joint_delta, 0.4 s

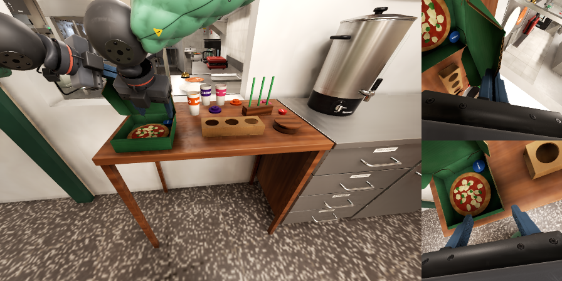R joints 139 11 -103 121 -79 68 -72, 524 186 155, 49 9 -87, 2 -100 -9, 72. L joints 127 82 -95 139 -103 54 -30, 603 302 236, 82 -38 -43, 49 8 87, 2. Torso joints 460. Base. Head 2 36. Camera 144 9 334, 81 3 -59, 4 -100 0

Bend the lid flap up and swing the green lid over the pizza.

R444583526365696584379494 L500502500499503499498498 B500500500
